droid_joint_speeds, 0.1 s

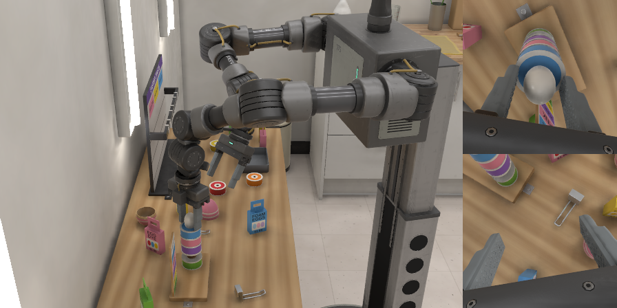R joints 89 11 -109 118 -63 -42 -19, 489 -14 196, 48 28 -83, 50 -87 0, 84. L joints 97 7 -127 71 -58 17 14, 607 138 163, 0 0 -100, -60 80 0, 46. Torso joints 896. Camera 769 1470 1089, -18 -86 -47, -98 21 -1

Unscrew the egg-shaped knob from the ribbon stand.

[0.02, 0.00, 0.01, 0.01, -0.02, 0.02, 0.02, 0.24, 0.00, -0.01, 0.04, -0.03, -0.06, 0.00, -2.09, 0.58, -0.009]
